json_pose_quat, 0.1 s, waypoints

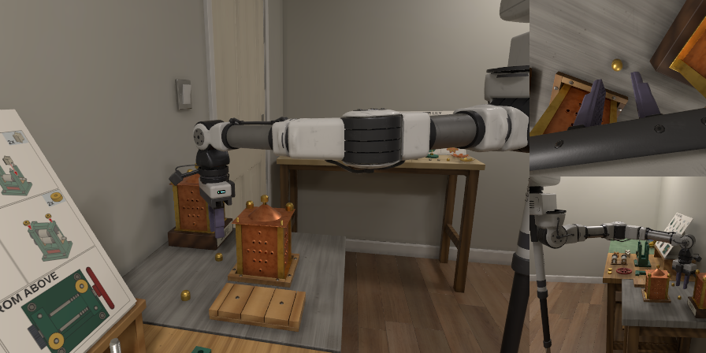R 862 69 879, 0 -1 -100, 61 -79 0, 34. Base. Camera 557 794 1188, 24 -94 -23, -97 -24 -2
{"arm": {"position": [0.862, 0.069, 0.879], "rotation": [0.003, 0.946, 0.324, -0.003], "gripper": 0.034}, "base": [0.000, 0.000, 0.000]}

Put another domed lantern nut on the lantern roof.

{"arm": {"position": [0.862, 0.069, 0.860], "rotation": [0.003, 0.946, 0.324, -0.001]}, "base": [-0.001, 0.000, 0.000]}
